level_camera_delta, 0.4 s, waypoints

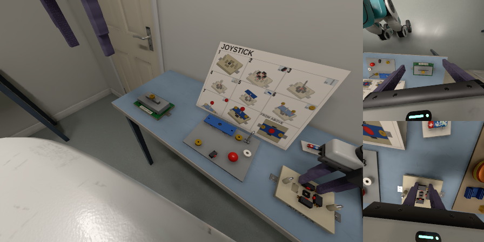R 396 412 107, 0 100 0, 78 0 -62, 34. L -241 115 364, 0 100 0, -89 0 45, 128. Base. Camera 445, 0 75 66, 100 0 0

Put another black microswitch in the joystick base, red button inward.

R500502500500500500515 L500500500
